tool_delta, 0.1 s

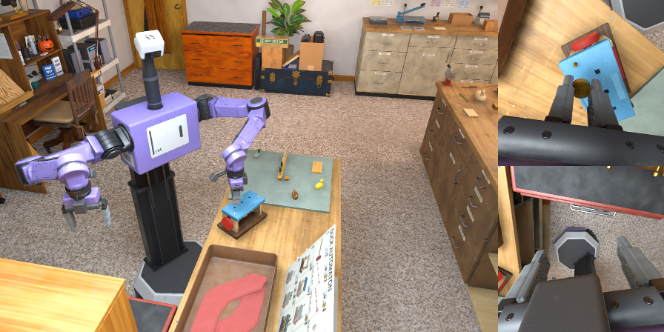R -504 797 866, 0 100 0, -99 0 -15, 94. L -61 946 1166, 0 100 0, -19 0 98, 22. Base. Camera 1130, 0 56 83, 100 1 0

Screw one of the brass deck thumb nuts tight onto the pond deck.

R499500500 L508489509501500499478 B500500500
